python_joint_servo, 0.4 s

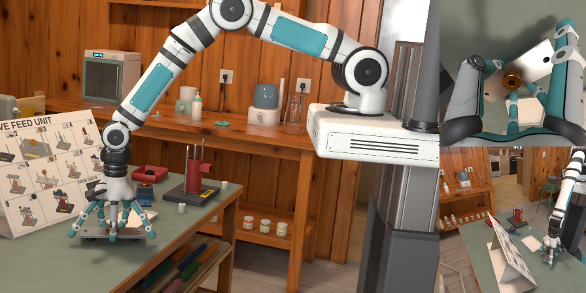R joints -9 64 83 0 33 85, 642 96 26, 0 0 -100, 26 -97 0, 54, tips 0 -36 146, 100 -32 140, 19 29 146, -18 29 146, -97 -32 141. Torso joints 810. Camera 313 1421 565, 6 -97 -22, -99 -7 8
arm.servo_j([-0.163, 1.117, 1.449, -0.003, 0.572, 1.477])
arm.gripper.move(0.054)
arm.move_thumb(0.000, -0.036, 0.146)
arm.move_index(0.100, -0.032, 0.140)
arm.move_middle(0.019, 0.029, 0.146)
arm.move_ring(-0.018, 0.029, 0.146)
arm.move_little(-0.097, -0.032, 0.141)
torso.move(0.810)

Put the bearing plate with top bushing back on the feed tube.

arm.servo_j([-0.163, 1.111, 1.452, -0.002, 0.575, 1.477])
arm.gripper.move(0.040)
arm.move_thumb(0.000, -0.009, 0.133)
arm.move_index(0.092, -0.030, 0.144)
arm.move_middle(0.013, 0.009, 0.137)
arm.move_ring(-0.011, 0.005, 0.136)
arm.move_little(-0.092, -0.029, 0.144)
